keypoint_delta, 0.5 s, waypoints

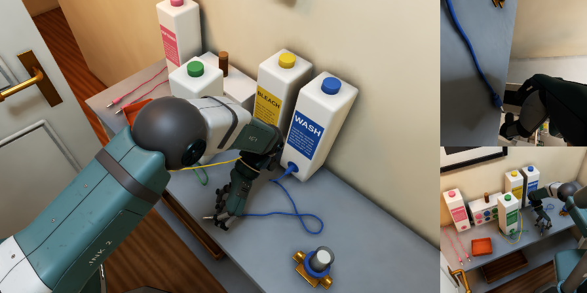R -21 719 325, -64 76 3, -5 0 -100, 23, tips 16 21 107, 16 73 108, 6 44 74. Base. Camera 760, -1 80 60, 100 1 0

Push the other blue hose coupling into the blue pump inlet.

R499512499500500504500500495t500500500i500500500m499500500 B500500500
